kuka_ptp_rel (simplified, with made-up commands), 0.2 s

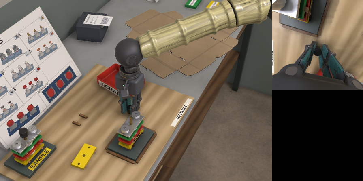R joints 117 26 63 97 -67 -74 -47, 754 -27 843, 0 1 -100, 94 33 0, 21. Torso joints 436. Camera 46 577 1774, 55 -49 -68, -67 -74 -1

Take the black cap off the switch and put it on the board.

PTP_REL {A1 -0.42, A2 -0.07, A3 -0.32, A4 0.08, A5 -0.39, A6 0.54, A7 0.11}
GRIP(10.7)
